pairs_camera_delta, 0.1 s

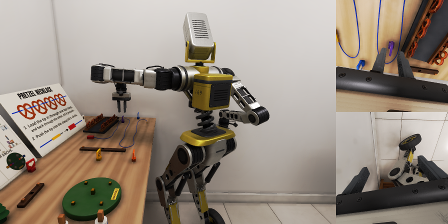R 378 214 1302, -2 96 28, 27 27 -92, 110. L -307 -10 1237, -3 96 27, -100 -4 2, 26. Base. Camera 1208, 4 -96 -27

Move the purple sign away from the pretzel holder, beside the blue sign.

R: position x=+0 y=+0 z=+0 | L: position x=+0 y=+1 z=+1 rotation rx=+0.0 ry=-0.5 rz=-0.1 grip=+3 | base forward=+0 left=+0 turn_left=+0.0
